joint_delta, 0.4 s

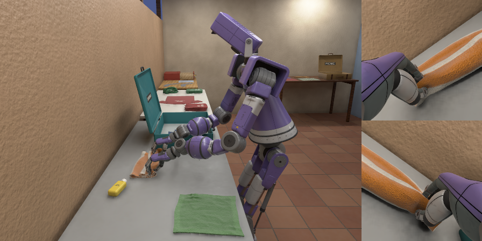R joints 33 14 -34 74 -20 -35 51, 567 -118 20, 34 0 -94, 94 0 34, 8, tips 16 39 122, 22 63 125, 4 63 125, -13 61 122. L joints 37 16 -43 73 -21 -38 61, 567 101 20, 34 -1 -94, -94 0 -34, 6, tips 17 -43 121, 20 -64 125, 4 -64 124, -13 -61 122. Torso joints 507. Base. Camera 378 1394 683, 2 -96 -28, -100 -2 -2

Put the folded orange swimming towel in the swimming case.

R504505498511512488492492t503527487i498480493m500489496r500496499 L504504500511512489491494t502477488i500521492m501507497r500501499 B500500500
